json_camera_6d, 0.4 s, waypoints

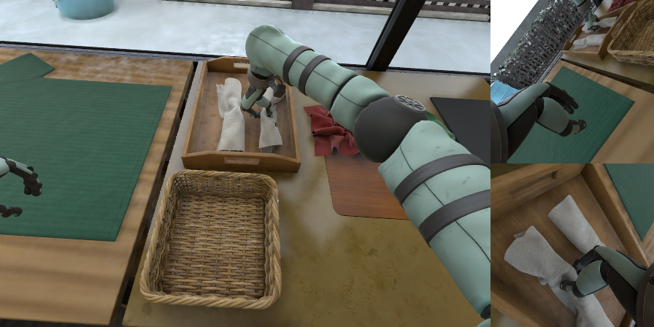R 53 -127 654, 52 42 74, -85 25 46, 0, tips 13 26 104, 19 37 104, 4 40 105. L -349 57 378, -4 58 81, -23 79 -58, 22, tips 13 -22 104, 18 -57 105, 4 -56 105. Base. Head -9 39. Camera 490, 4 -58 -81
{"right": {"position": [0.053, -0.127, 0.654], "rotation": [-0.009, 0.876, -0.482, -0.853, 0.245, 0.461], "gripper": 0.000, "thumb": [0.013, 0.026, 0.104], "index": [0.019, 0.037, 0.104], "middle": [0.004, 0.040, 0.105]}, "left": {"position": [-0.349, 0.057, 0.378], "rotation": [0.973, 0.206, -0.105, -0.228, 0.785, -0.576], "gripper": 0.022, "thumb": [0.013, -0.022, 0.104], "index": [0.018, -0.057, 0.105], "middle": [0.004, -0.056, 0.105]}, "base": [0.000, 0.000, 0.000], "head": [-0.150, 0.681]}

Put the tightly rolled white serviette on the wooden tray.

{"right": {"position": [0.045, -0.125, 0.655], "rotation": [-0.032, 0.881, -0.472, -0.932, 0.145, 0.333], "gripper": 0.000, "thumb": [0.014, 0.039, 0.100], "index": [0.016, 0.031, 0.101], "middle": [0.004, 0.036, 0.103]}, "left": {"position": [-0.349, 0.057, 0.378], "rotation": [0.973, 0.206, -0.104, -0.228, 0.785, -0.576], "gripper": 0.022, "thumb": [0.012, -0.022, 0.104], "index": [0.018, -0.057, 0.105], "middle": [0.003, -0.056, 0.105]}, "base": [0.000, 0.000, 0.000], "head": [-0.150, 0.682]}
